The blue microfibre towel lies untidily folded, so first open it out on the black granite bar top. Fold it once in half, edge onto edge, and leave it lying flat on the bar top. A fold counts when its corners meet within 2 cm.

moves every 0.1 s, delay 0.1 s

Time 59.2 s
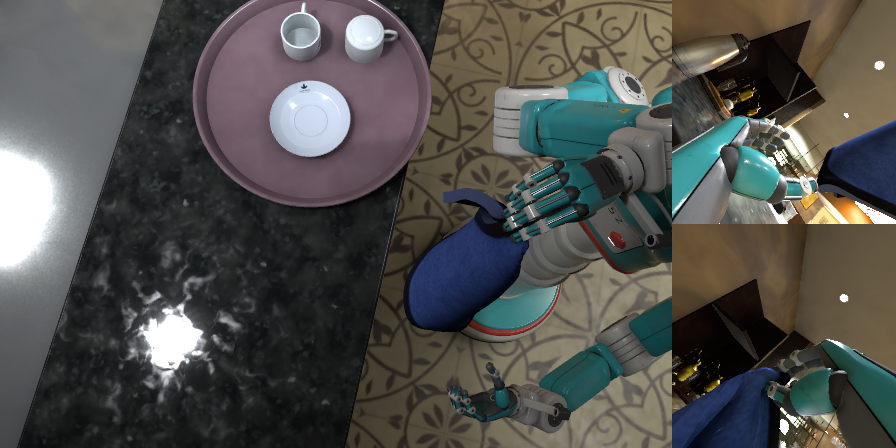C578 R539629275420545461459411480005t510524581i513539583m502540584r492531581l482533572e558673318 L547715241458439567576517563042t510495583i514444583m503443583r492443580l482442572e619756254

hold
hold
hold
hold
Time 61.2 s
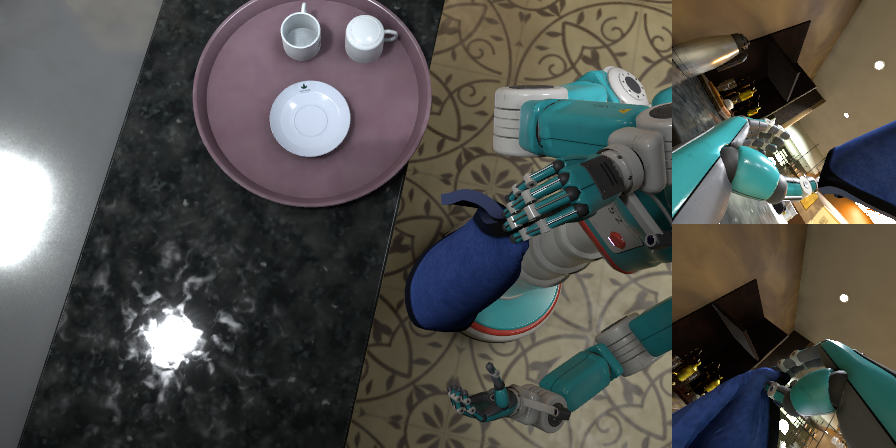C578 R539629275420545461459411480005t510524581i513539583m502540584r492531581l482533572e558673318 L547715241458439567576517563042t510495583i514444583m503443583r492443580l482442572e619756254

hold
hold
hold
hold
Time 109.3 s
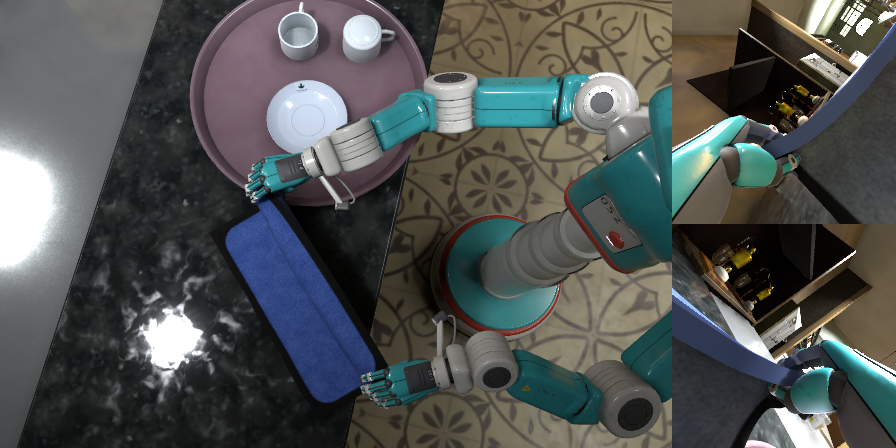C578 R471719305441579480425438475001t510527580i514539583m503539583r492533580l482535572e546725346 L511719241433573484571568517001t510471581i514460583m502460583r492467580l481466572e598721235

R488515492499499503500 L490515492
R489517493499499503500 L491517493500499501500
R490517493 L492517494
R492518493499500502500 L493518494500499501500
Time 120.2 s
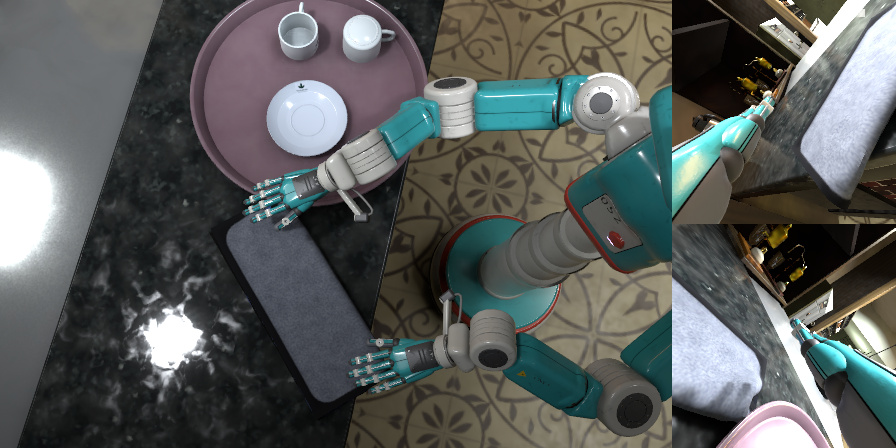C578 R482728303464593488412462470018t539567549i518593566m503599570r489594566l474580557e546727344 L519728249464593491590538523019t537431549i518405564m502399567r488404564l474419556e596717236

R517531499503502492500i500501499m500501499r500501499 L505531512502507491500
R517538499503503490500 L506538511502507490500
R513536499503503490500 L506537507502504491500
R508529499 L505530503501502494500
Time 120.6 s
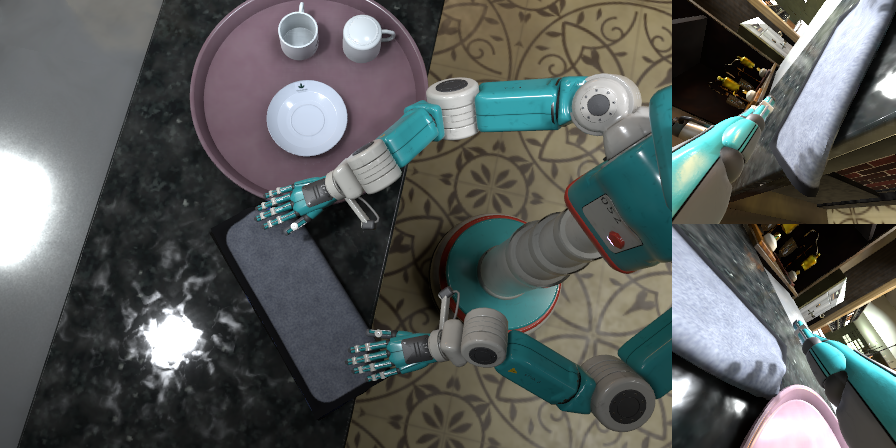C578 R487739303473596492408472471019t536569549i518595564m503601567r488596564l474581556e548731345 L520739252472596495594528517019t537431549i518405564m502399567r489404564l474419556e596721238

R504522500i500499500 L504523501
R502516500 L503516500
R501511500 L502510500
R499506500 L499505500
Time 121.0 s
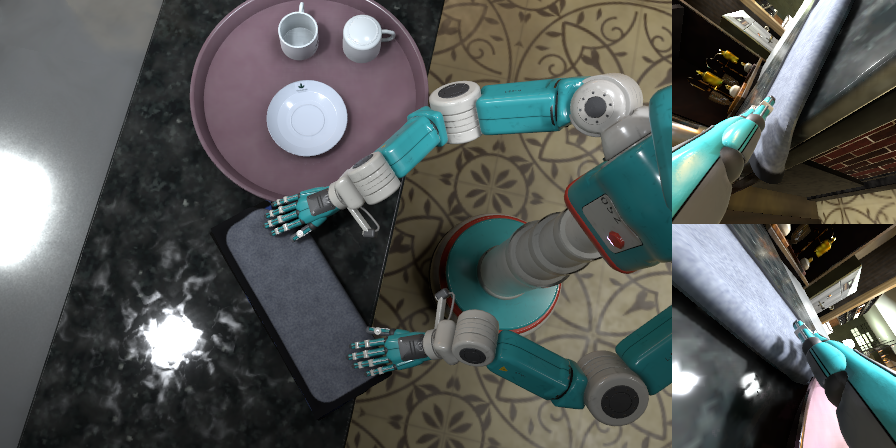C578 R488749303478597494407477472019t536568549i518594564m503601567r488596564l474581556e551735345 L521749253478597496596523516019t537431549i518405564m502399567r489404564l474419556e597725239

R496501500 L496502500500500501500
R491500499499500501500 L493500500500500502500
R487500499499500502500 L490500500500500502500
R484500499500500503500r500499501 L487501501499500503500
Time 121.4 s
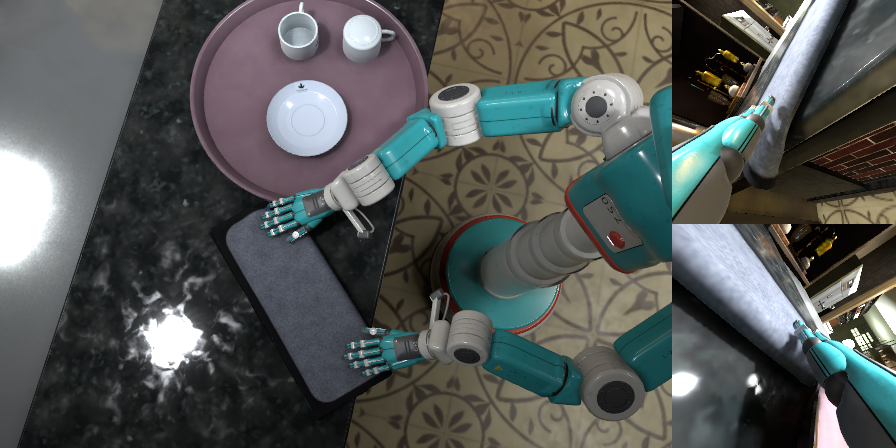C578 R486751302478597493407477473019t536568549i518594564m503601567r488596564l474581556e550735344 L518751253476597496596524516019t537431549i518405564m502399567r489404564l474419556e596726241

R483501499499500503500 L485501501499500503500
R482501499499500503500 L485501501499500503500
R482500498499500504500 L485500501500500504500
R483500498499500504500 L486501501e487489520
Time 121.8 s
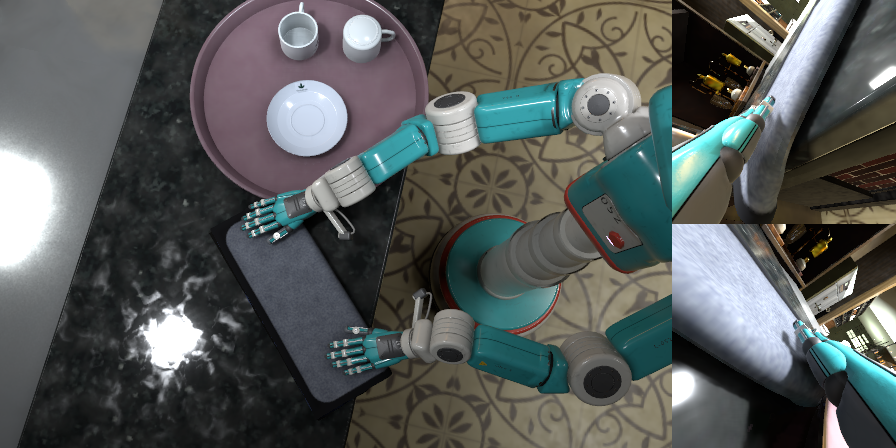C578 R477752302474596492408473473019t536568549i518594564m503601567r488595565l474581556e548732339 L511752254473596495595528516019t537431549i518405564m502399567r488404564l474419556e591724246

R484500499499500503500 L487501501500500503500e485486522
R488500499 L490500501e487487524
R493500500500500502500 L494499500499500502500
R498499500
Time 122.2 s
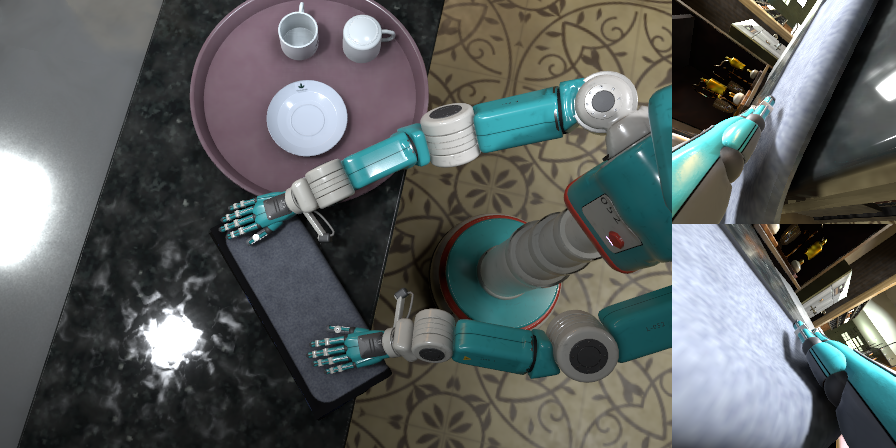C578 R469752301470595491409469473019t536568549i518594564m503601567r488595565l474581556e545726332 L504753254469595495594531515019t537431549i518405564m502399567r489404564l474419556e586720254

L504499501500499501500
hold
hold
hold
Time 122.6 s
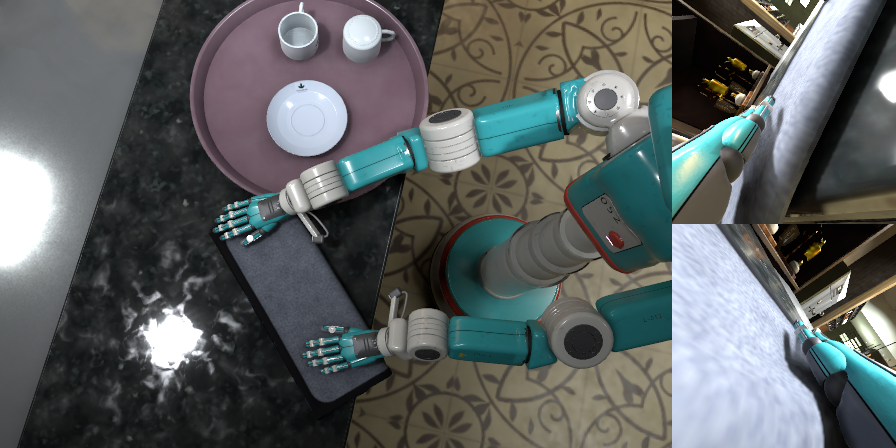C578 R467753301469595491409468473019t536568549i518594564m503601567r488595565l474581556e545723329 L502753254468595495593532516019t537431549i518405564m502399567r489404564l474419556e585719258

hold
R512488501500500498500 L511488500500501498500
R520479502501500496500 L519478500501501496500e508495471
R534479503502500495500 L531479500501500495500e516493461
R544485503502500494500 L539486499501499494500e520497463
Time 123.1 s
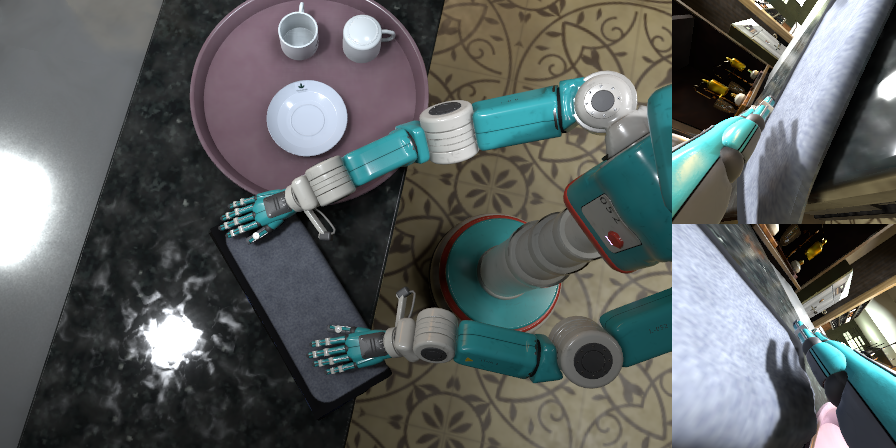C578 R472748302473596492408472473019t536568549i518594564m503601567r488595565l474581556e545726334 L507747254472596495594529516019t537431549i518405564m502399567r489404564l474419556e587718251

R545495502502500494500 L539496500501500493500e519502472
R537505502502500494500 L533505501502501493500e515504482
R522512501501500496500 L519512501
R509514500500500498500 L507514500
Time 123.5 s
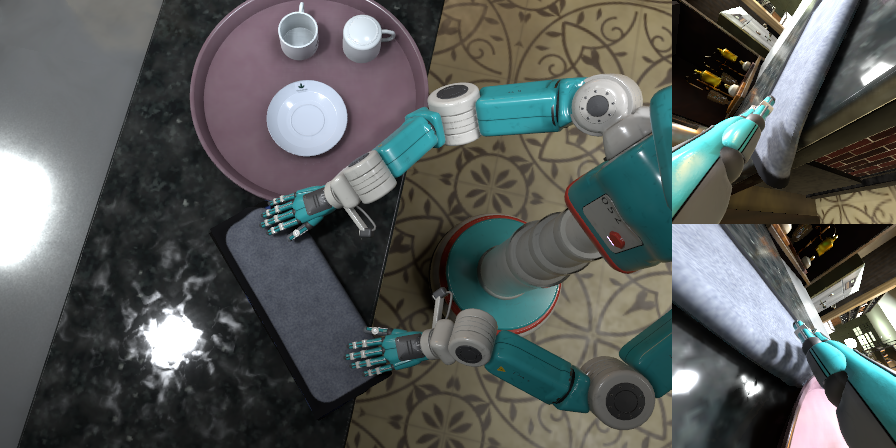C578 R488747303481598495406480472019t536568549i518594564m503601567r488595565l474581556e549733344 L521747253481598497597520516019t537431549i518405564m502399567r489404564l474419556e595718238

R503512500 L502513500500500500500
R501509500 L502509500
R499505500 L500505501
R495502499500500501500r500499502 L496502501500500501500
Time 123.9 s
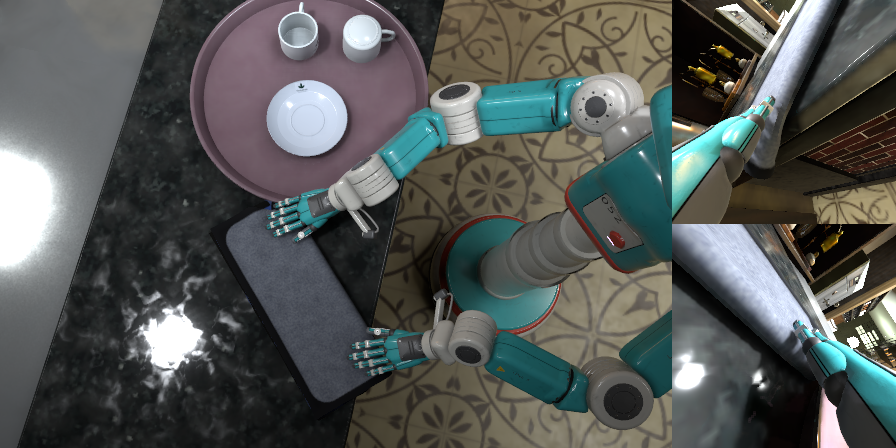C578 R489752303482598495406481472019t536568549i518594564m503602567r488597562l474581556e551735345 L521752253481598497597519516020t537431549i518405564m502398567r488404564l474419556e596721237

R489502499r500498503 L491501500499500502500m501501501
R485502499499500502500 L488501500499500502500e491496510
R490501499r500496504 L492501500
Rr500497504 L498500501
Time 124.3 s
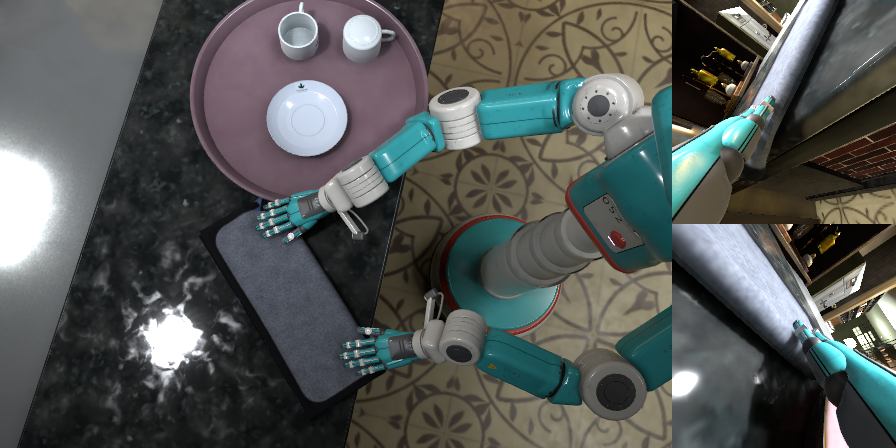C578 R484752302479598494406478473019t536568549i518594563m503602566r488598562l474581556e550734343 L517753253479598496596522516020t537431549i518405563m503398566r489404564l474419556e594720240

Rm500498502r500496505 Lm501501502
hold
Rr500495505 Li500501501
R498501500r500495505 L499500500500500501500m501501501r499501501
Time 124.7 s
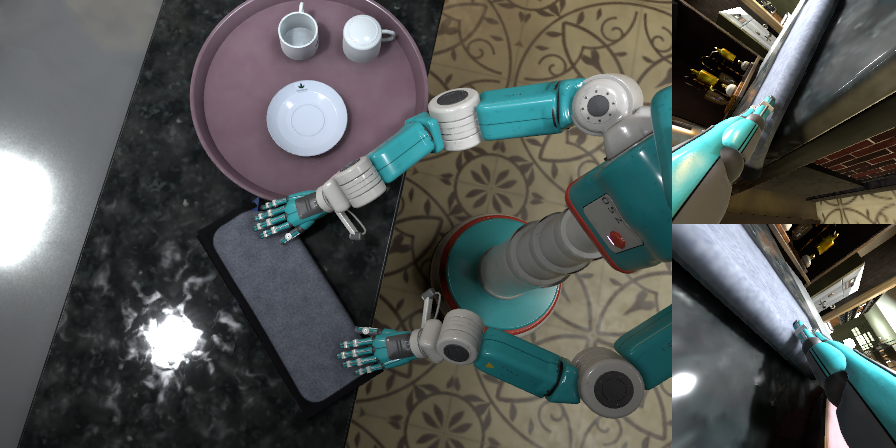C578 R484752302478597494406478473019t536568549i518594563m503601567r488597562l474581556e549734342 L517753254478598496596522516020t537431549i518405563m503398567r489404564l474419556e593720241

R492501499500500501500 L494500500m501500500
R487502498r500495505 L490501500500500502500
R484502497499500502500 L487502500500500503500
R482502497499500502500r501495505 L485502499500500503500
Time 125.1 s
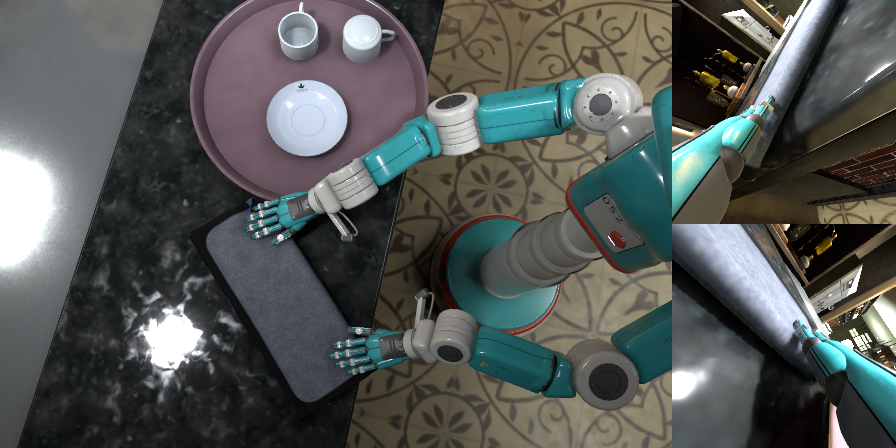C578 R479753302477597493407476473019t536568549i518594563m503601567r488596563l474581556e548733340 L513753253476597496596525516020t537431549i518406564m503398567r488405564l474419556e591720244

R482502497499499502500 L485501499499500502500m501500499
R484502497499499502500 L487501500499500502500i500500501
R487502498r500495506 L490501501500500502500
R491502498500500501500 L493500500500500502500
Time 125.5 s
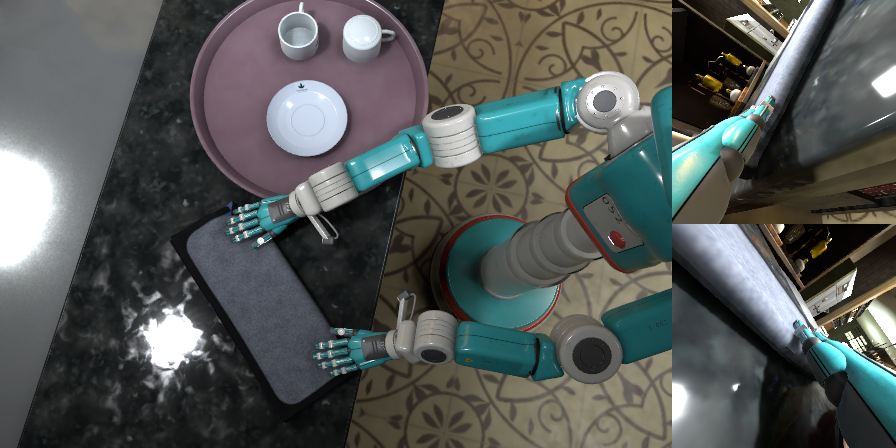C578 R471753300472596492408471473019t536568549i518594563m503601568r489596563l474581556e546727333 L506754253472596495595528516020t537431549i518405563m503398567r488404564l474419556e587719252

R496501499 L497500500m500500498
R500501500 L501500500m500500498r500501501
Lm500499497
Lm501498496
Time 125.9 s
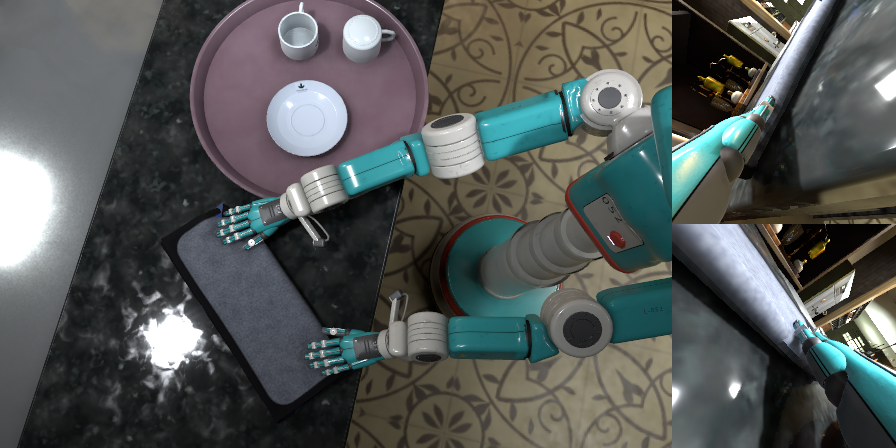C578 R468754300471595492409470473019t536568549i518594563m503601567r488596563l474581556e545721326 L503754253471595495594530516020t537431549i518405564m503399567r488405564l474419556e584717261

Rm499500501 L504500500i501500500m501498495r500500501
Lm501497494
Rr501494507 Li500500499m500497494
Rr501493507 Lm500497493
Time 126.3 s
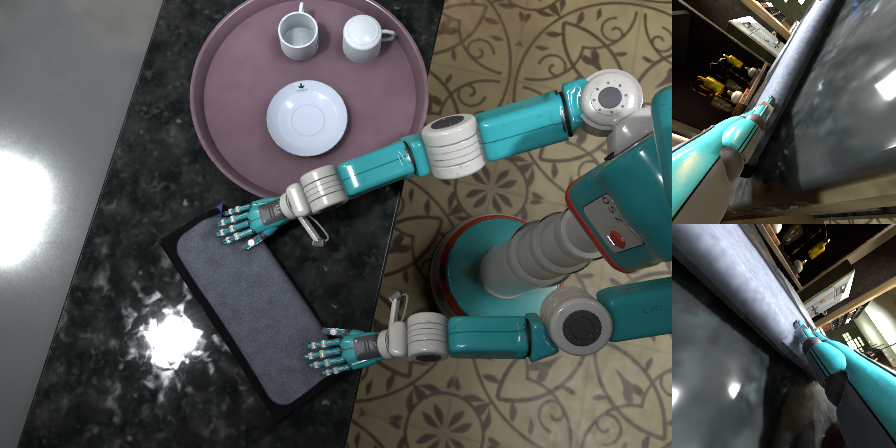C578 R468754300471595492409470473019t536568549i518594563m503602567r488596563l474581556e545720326 L503754253471595495594530516021t537431549i518405564m503397565r488404564l474419556e583717262

R505500501m500500499 Lm500498496r500500499
R505496501r500494506 L504495500i500500499m500501501
R505491501r501493507 L504489500i500500499m500502503
R507480501 L507479501i500500498e507492476
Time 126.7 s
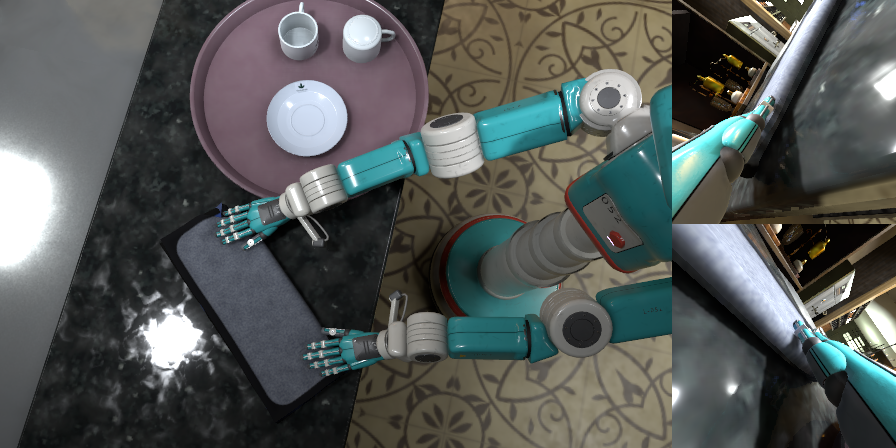C578 R468753300471595492409470473019t536568549i518594563m503601568r488595565l474581556e545721326 L503753253471596495594529516020t537431549i518406565m503397565r488405565l474419556e583717261

R512468502500500501500m500501499 L512468502500500502500i500500499
R521461501m500502498r500499501 L522463500500499502500i500501500
R529461498499499501500r499504496 L529462497500498501500
R532469496499498500500m500501498r499505495e501504516 L538465495500496500500i500498497
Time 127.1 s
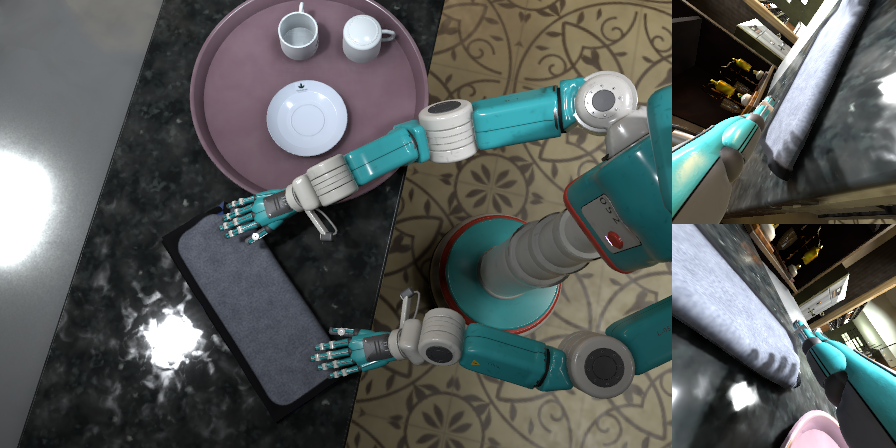C578 R472740300471595492409470473019t536568549i518594563m503601568r489590570l474581556e545724334 L508740252470595494593531517019t537431549i517408567m503397566r488405566l474419556e588713247

R530478496500497500500r499505495 L546470494500495500500
R528484497m500501499 L550476494500495500500
R528486498500498500500m500501499 L551482494500496500500
R535486497500498500500 L548487494500496500500
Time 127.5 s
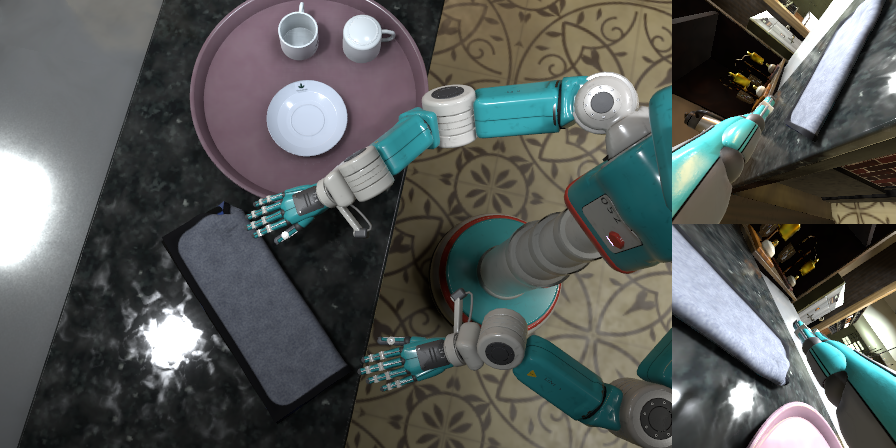C578 R484731298471595491410470470019t536568549i518594563m503601568r488596564l474581556e546727341 L526729249470595492592531524019t537431549i517407567m503397566r488405566l474419556e599707232

R545486496500497500500m500501499 L543491495500496500500
R548488496500497500500 L530495497
R544490497500497500500
R530494498
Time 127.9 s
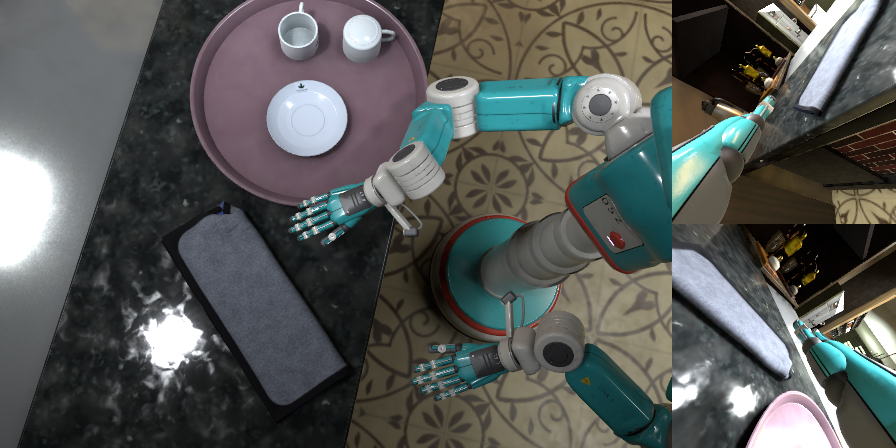C578 R502726297471595489411469466019t536568549i518594563m503602566r488596564l474581556e547730345 L541725247470595490590532528019t537431549i517407567m503397566r488405566l474419556e611706224

R513497499
L501500501
hold
hold
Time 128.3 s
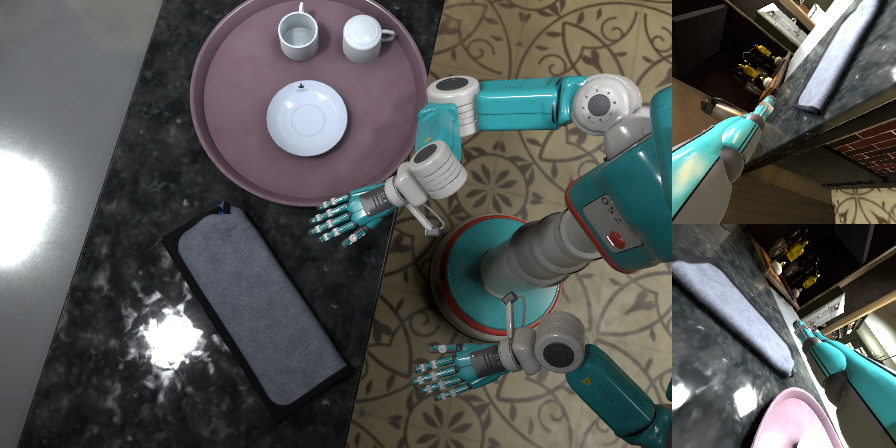C578 R507725296472595489411470465019t536568549i518594563m503602566r488596564l474581556e548730346 L541726247470595490591531528019t537431549i517407567m503397566r488405566l474419556e611706224

hold
hold
hold
hold
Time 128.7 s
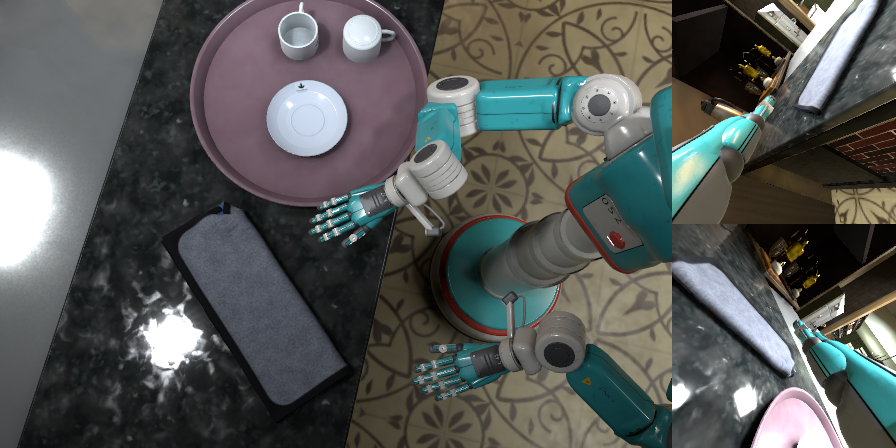C578 R507725296472595489411470465019t536568549i518594563m503602566r488596564l474581556e548730346 L541725247470595490591531528019t537431549i517407567m503397566r488405566l474419556e611706224

hold
hold
hold
hold
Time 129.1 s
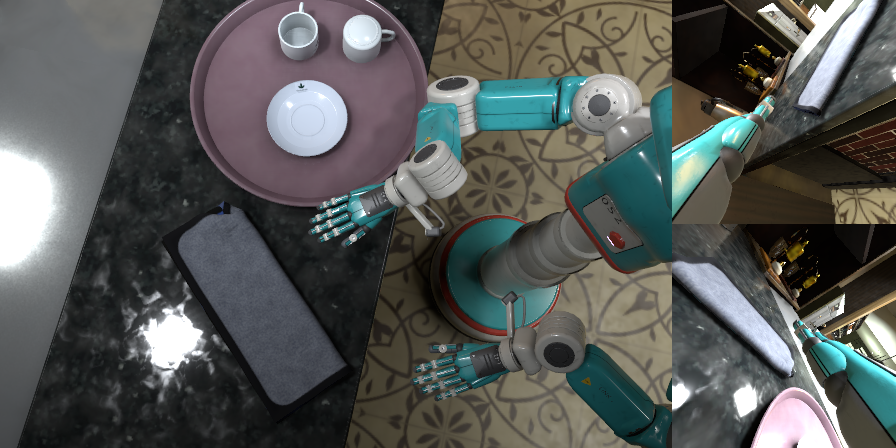C578 R507725296472595489411470465019t536568549i518594563m503602566r488596564l474581556e548730346 L541726247470595490591531528019t537431549i517407567m503397566r488405566l474419556e611706224

done
